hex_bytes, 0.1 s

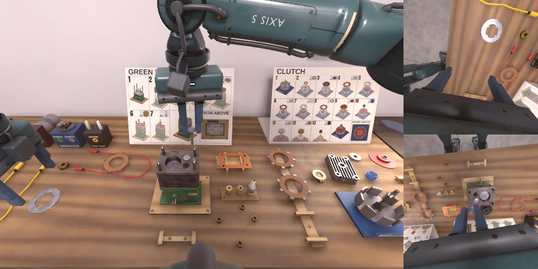R -22 229 299, 0 100 0, -99 0 -14, 17. L -362 322 231, 0 100 0, 1 0 100, 84. Base. Head 0 40. Camera 507, 0 64 77, 100 0 0

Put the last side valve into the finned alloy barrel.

7F28388857F77FF729E358008008008008008003CC800800800800800
